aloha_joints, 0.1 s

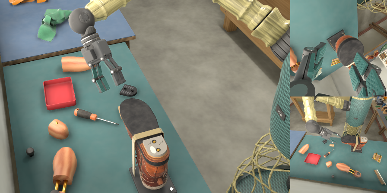R joints 125 40 52 85 -18 -77 -32, 770 -161 251, -29 62 -72, -72 35 59, 60. Torso joints 476. Camera 854 807 1078, -15 -72 -68, -98 21 0
[2.185, 0.706, 0.906, 1.481, -0.316, -1.352, -0.551, 0.54, 0.476]

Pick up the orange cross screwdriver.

[2.096, 0.682, 0.969, 1.364, -0.495, -1.438, -0.949, 0.54, 0.477]
